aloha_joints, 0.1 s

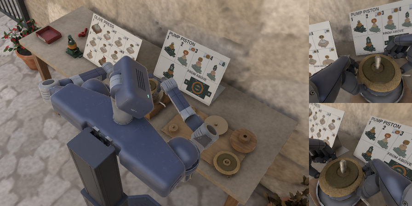R joints -13 60 -64 63 37 -55 60, 510 248 107, -14 40 -91, 94 34 0, 28, tips 15 17 124, 15 76 125, 6 44 74, -10 40 66, -22 39 60. L joints 95 73 -101 105 66 -40 43, 467 356 107, 14 -39 -91, -94 -34 0, 28, tips 15 -17 125, 15 -77 125, 6 -44 75, -10 -40 66, -21 -39 60. Torso joints 637. Base. Camera -357 -465 1315, 49 42 -76, 65 -76 0
[1.657, 1.271, -1.769, 1.835, 1.155, -0.704, 0.754, 0.29, 0.015, -0.017, 0.125, 0.015, -0.077, 0.125, 0.006, -0.044, 0.075, -0.010, -0.040, 0.066, -0.021, -0.039, 0.060, -0.233, 1.053, -1.124, 1.100, 0.638, -0.956, 1.051, 0.29, 0.015, 0.017, 0.124, 0.015, 0.076, 0.125, 0.006, 0.044, 0.074, -0.010, 0.040, 0.066, -0.022, 0.039, 0.060, 0.637, 0.000, 0.000, 0.000]

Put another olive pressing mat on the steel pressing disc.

[1.660, 1.231, -1.800, 1.812, 1.123, -0.680, 0.741, 0.30, 0.015, -0.016, 0.125, 0.015, -0.078, 0.126, 0.006, -0.044, 0.075, -0.010, -0.040, 0.065, -0.021, -0.039, 0.060, -0.239, 1.027, -1.130, 1.080, 0.615, -0.925, 1.050, 0.29, 0.016, 0.016, 0.125, 0.015, 0.078, 0.125, 0.006, 0.044, 0.074, -0.010, 0.040, 0.066, -0.021, 0.039, 0.060, 0.637, 0.000, 0.000, 0.000]
